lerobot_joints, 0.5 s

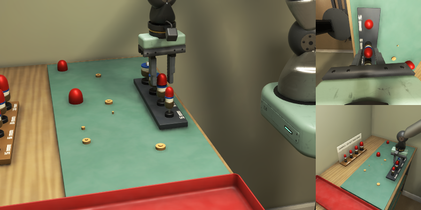R joints 29 14 29 123 -9 45 89, 440 -23 959, 0 0 -100, 99 11 0, 35. Torso joints 497. Camera 738 1160 1435, -22 -89 -41, -97 24 -1
{"j1.pos": 28.9, "j2.pos": 14.0, "j3.pos": 28.6, "j4.pos": 122.6, "j5.pos": -9.4, "j6.pos": 45.3, "j7.pos": 89.4, "grip.pos": 32, "t1.pos": 497.2}

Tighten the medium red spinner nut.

{"j1.pos": 38.0, "j2.pos": 15.5, "j3.pos": 38.9, "j4.pos": 122.6, "j5.pos": -13.3, "j6.pos": 45.8, "j7.pos": 31.1, "grip.pos": 32, "t1.pos": 497.4}
